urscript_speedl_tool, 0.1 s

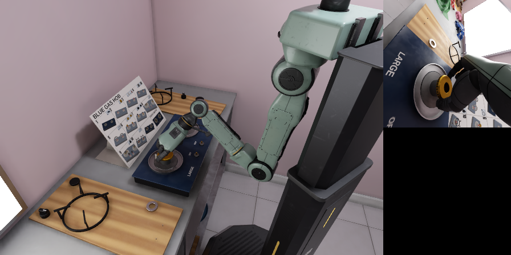R -107 757 799, -36 90 27, -62 -1 -78, 43, tips 20 14 148, 20 97 150, 8 54 76, -14 51 67. Base. Camera 865, 1 61 80, 100 -1 0

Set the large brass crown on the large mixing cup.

speedl(in_tool([0.017, -0.002, 0.012, 0.00, 0.00, 0.00]), a=5)
rq_move(194)
set_thumb([0.000, 0.000, 0.000])
set_index([0.000, 0.000, 0.000])
set_middle([0.000, 0.000, 0.000])
set_ring([0.000, 0.000, 0.000])
set_base([0.000, 0.000, 0.00])
